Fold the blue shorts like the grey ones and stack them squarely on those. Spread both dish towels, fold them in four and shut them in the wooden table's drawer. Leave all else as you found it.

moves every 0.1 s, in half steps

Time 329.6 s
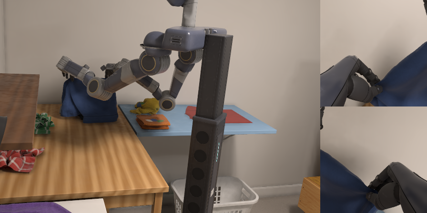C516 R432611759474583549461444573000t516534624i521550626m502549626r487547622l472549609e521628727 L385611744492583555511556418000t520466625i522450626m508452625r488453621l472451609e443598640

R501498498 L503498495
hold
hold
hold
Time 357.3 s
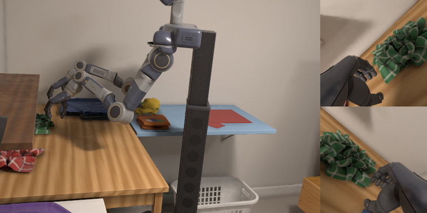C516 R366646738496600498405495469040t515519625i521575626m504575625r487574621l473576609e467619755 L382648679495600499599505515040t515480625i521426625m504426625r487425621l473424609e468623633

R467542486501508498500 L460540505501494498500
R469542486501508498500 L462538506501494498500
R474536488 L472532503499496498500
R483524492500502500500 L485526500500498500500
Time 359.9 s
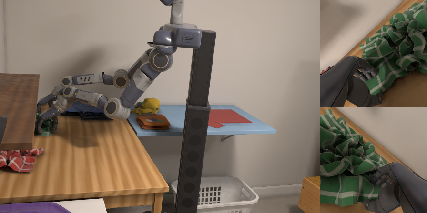C516 R351668734497600499404497474040t515519625i521573625m504574625r487574621l473576609e454607749 L371668679497600500598503519040t515481624i521426625m504426625r487425621l473424609e463620637

hold
R502504499i500495500m500495500l500495500 Li500504500m500504500r500505500l500505500
R504504499t500505500i500495500m500494500r500495500l500495500 Lt500496500i500504500m500504500r500505500l500505500
Rt500505500i500495500m500494500l500495500 Li500504500m500504500r500505500l500505500
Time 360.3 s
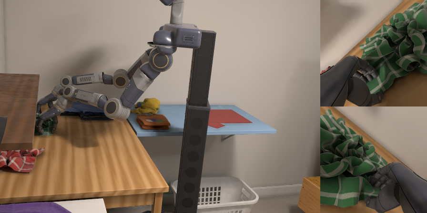C516 R351668733497600499404497474027t515526625i521568626m504568626r487568621l473569609e454607749 L371668679497600500598503519032t515479624i521431625m504431625r487432621l473431609e463620637

Rt500505500i500495500m500495500r500495500l500495500 Lt500496500i500504500m500504500r500505500l500505500
Rt500505500i500494500m500494500r500495500l500495500 L501504498t500495500i500504500m500504500r500505500l500505500
Rt500505500i500494500m500494500l500495500 Li500504500m500504500r500505500l500505500
Rt500505500i500494500m500494500r500495500l500496500 Lt500494500i500504500m500504500r500505500l500505500
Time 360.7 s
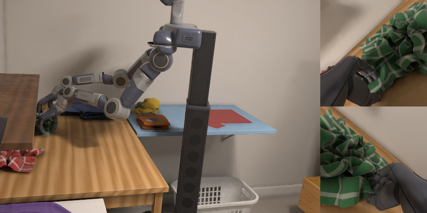C516 R351668733497600499404497474014t515532625i521562626m504560626r487562621l473563609e454607749 L371668679497600500598503519025t515477624i521436625m504436625r487439621l473437609e463620637

Rt500505500i500494500m500494500r500495500l500496500 Lt500494500i500504500m500504500r500505500l500505500
Rt500505500i500494500m500494500r500495500l500496500 Lt500494500i500504500m500504500r500505500l500505500
Rt500506500i500493500m500494500r500495500l500495500 Lt500493500i500505500m500505500r500505500l500505500
Rt500506499i500493499m500494499r500495500l500495500 Lt500492499i500505500m500505500r500505500l500505500
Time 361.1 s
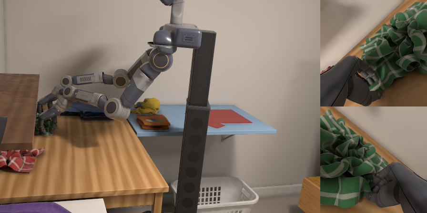C516 R351668733497600499404497474005t515536625i521557627m504555626r487556621l472557609e454607749 L371668679497600500598503519016t515473625i521442625m504442625r487445622l472444609e463620637

Rt500508499i500492499m500493499r500495500l500495500 Lt500492499i500505500m500505500r500505500l500505500
Rt500504499i500496499m500493499r500495500l500495500 Lt500492499i500505500m500505500r500505500l500505500
Rt501514496i499491497m501496498r500493500l500494500 Li500505500m500505500r500505500l500505500
Rt503527490i499485494m501492496 Lt500493500i500505500m500505500r500504500
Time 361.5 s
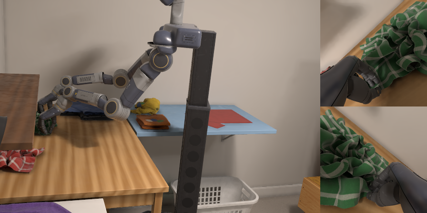C516 R351668734497600499404497474000t515537626i521551626m504552626r487549622l472551609e453607749 L371668679497600500598503519005t515467625i521448626m504446626r487451622l472450609e463620637

Rt505538482i498482491m501489494 Lt500493499i500506499m500506499r500503500
Rt505539481i498481491 Lt501493500m500506500
Rt504539481m501488494 Lt501492500
hold
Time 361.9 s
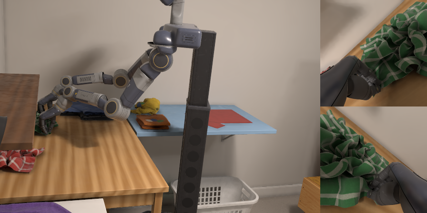C516 R351668733497600499404497474000t515539625i521552626m502551626r487546622l472549609e453607749 L371668679497600500598503519000t515463626i521452625m504451626r487453622l472451609e463620637

Lt500490499m500503499
Lt501491498
Ri498479490 Lt502479492i499509496m500506496
Lt504469485i498516493m501509495
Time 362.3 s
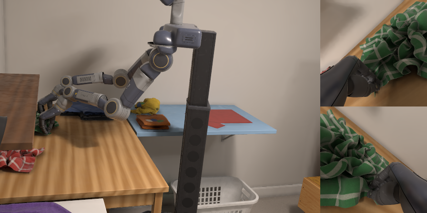C516 R351668733497600499404497474000t514539625i521552626m501551626r487546622l472549609e453607749 L371668679497600500598503519000t514457625i521451625m504453625r487453622l472451609e463620637

Lt505464480i497520490m501510494
Lt506468482
Lt505469483
R502506501
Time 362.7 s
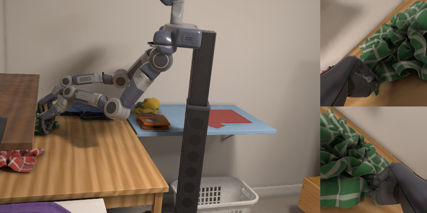C516 R351668733497600499404497474000t514539625i520552626m501551626r487546622l472549609e454607749 L371668679497600500598503519000t516454624i523450626m507454625r487453622l472451609e463620637

L500504500
hold
hold
R502506499 L500504500
hold
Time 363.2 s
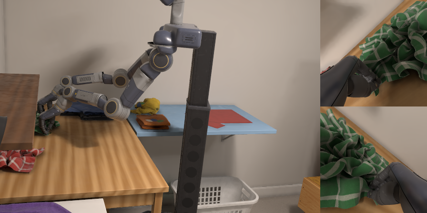C516 R350668733497600499404497474000t514539625i520552626m501551626r487546622l472549609e453606749 L371669679497600500598503519000t516454624i523450626m507454625r487453622l472451609e462620637

hold
L499504498
R502506499
hold
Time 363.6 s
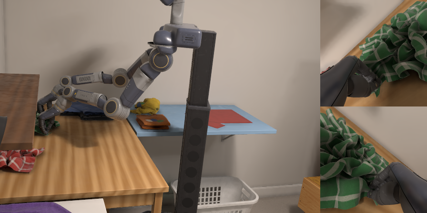C516 R350668733497600499404497474000t514539625i520552626m501551626r487546622l472549609e453606749 L370669679497600500598503519000t516454624i523450626m507454625r487453622l472451609e462619637

hold
R502506499 L499504498
hold
hold
hold
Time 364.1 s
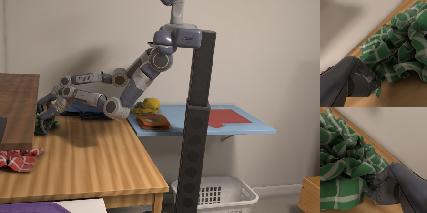C516 R350668733497600499404497474000t514539625i520552626m501551626r487546622l472549609e452606749 L370669679497600500598503519000t516454624i523450626m507454625r487453622l472451609e462619637

R502506499 L499504498
hold
hold
hold
R510494499501500502500 L507492496499500502500
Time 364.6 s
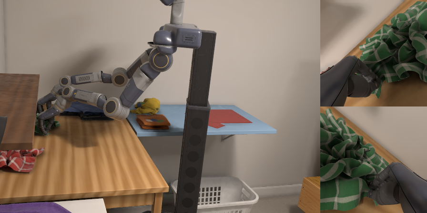C516 R349668733497600499404497474000t514539625i520552626m501551626r487546622l472549609e452605748 L370669679497600500598503519000t516454624i523450626m507454625r487453622l472451609e462619637

R516482498500500506500 L512480492499500504500
R518474497498500507500 L516472491498500507500
R518468497498500507500 L519470493498500509500e512508484
R516468500498500507500 L517468493498500509500
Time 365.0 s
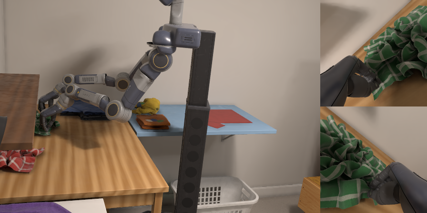C516 R352664733493600498404493474000t514540625i520553626m502550626r487546622l472549609e458612750 L372664677493600498598507519000t516454624i523450626m507454625r487453622l472451609e466622635

R516470498498500507500 L514470492500500506500
R514472498498500507500 L515472494500500506500t499503501i499500500m497495501r500496500l500496500
R516472498498500507500 L516472491498500507500t499504500i499499500
R519472493498500507500 L522472484498500507500t498504500m497495501
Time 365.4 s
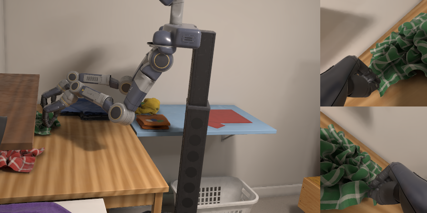C516 R355657732487599496404487474000t514540625i520553626m502550626r487546622l472549609e463617751 L375657676487599498597514519000t515456624i522448626m505451625r487450622l472448609e469624633

R522472488500500506500 L530472471498500507500t499500499i499502499m498497501
R525472485500498506500 L533474468500500506500t500496498i500503499m499500500
R525472485497498505500 L532474466500500506500i500502499
R523472485497498505500 L532472466497500505500t501496499
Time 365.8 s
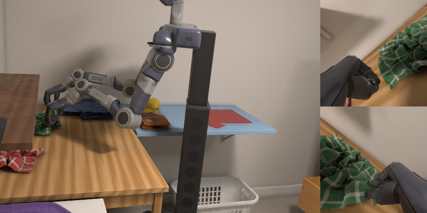C516 R360651729482598495405482473000t514540625i520553626m502550626r487546622l472549609e468621751 L382651669481598497596519519000t514457623i522449626m503449626r487449622l472447609e478628630

R523472485498498507500 L532472466497500505500m501501499
R525474487498498507500 L533474468500500506500
R524472487498498507500 L533474468500500506500m501502499
R523472485499498504500 L532472466498500507500
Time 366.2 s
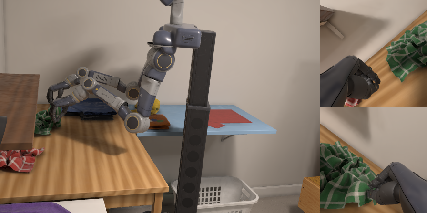C516 R364645726477597493407476473000t514540625i520553626m502550626r487546622l472549609e473624750 L388645662477597496595523518000t514457623i522448626m504449625r487449622l472447609e488631630

R525474485499498504500 L532472466498500507500
R525474485498498507500 L530474467499498504500
R524472487498498507500 L531474469499498504500
R524472487497498505500 L533474468498500507500i499503499
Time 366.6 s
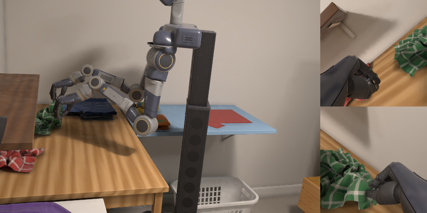C516 R369639723473596492408472471000t514540625i520553626m502550626r487546622l472549609e477626750 L395639654473596495594528519000t514457623i522448626m504449625r487449622l472447609e497633632

R524472487497498505500 L533474468498500507500
R523472485498498507500 L533472468500500506500
R523472485498498507500 L533472468500500506500
R525474487499498504500 L533474468497500505500
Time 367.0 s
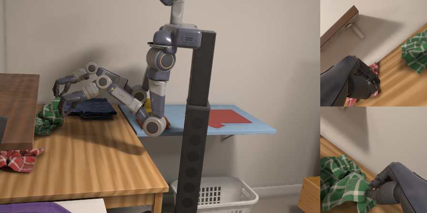C516 R374633720469594490410467471000t514540625i520553626m502550626r487546622l472549609e481628749 L402633647468594494593533519000t514457624i522448626m504449625r487449622l472447609e507634637

R524472487499498504500 L532474466497500505500
R523472485498498507500 L532474466500500506500
R523476485497498505500 L530476471500500506500
R514484492499498502500 L518484483
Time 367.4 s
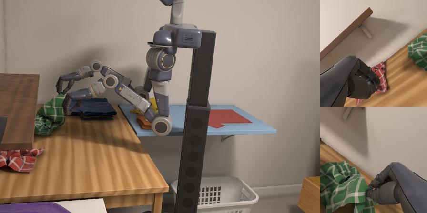C516 R378627717465593488412463470000t514540625i520553626m502550626r487546622l472549609e483629748 L408627640463593493591537518000t514457624i522448626m504449625r487449622l472447609e515634642

L507494494
hold
hold
hold
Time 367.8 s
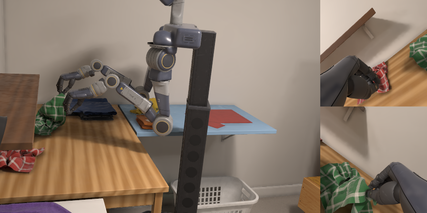C516 R379627717465593488412463469000t514540625i520553626m502550626r487546622l472549609e483629748 L408627639463593493591537518000t514457624i522448626m504449625r487449622l472447609e515633643

L482512517500502494500t501498499i500501500m500501500r500499500l500499500
L460528536501506487500t501506500i501494501m500493500r500492501l499492501
L449532541502506485500t501519501i501483501m500482501r500480501l499486501
L449532541502506485500t500524501i501479500m500479500r500478500l500482500
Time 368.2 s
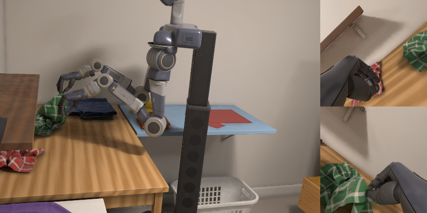C516 R379627717465593488412463469000t514540625i520553626m502550626r487546622l472549609e483629748 L401632645471595495594530515006t514463624i523442626m504442626r487441623l471439610e504634635

L451532542502506485500t500519500i499485500l501483499
L453530542502506485500i499490499m500491499r500492499e423482461
R504498501 L453530542502506485500
L453532540502506485500t501501500i499498499
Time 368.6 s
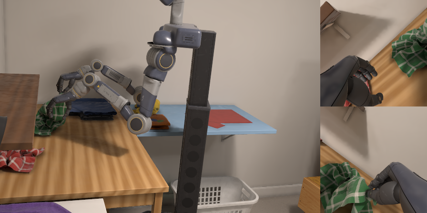C516 R379627717465593488412463469000t514540625i520553626m502550626r487546622l472549609e483629748 L392638653481598496597519512040t514481624i522426626m504426625r487425622l472423609e487630627

L451532542504506484500
L451530540502506485500
L453530540503506487500
L455532539503506487500
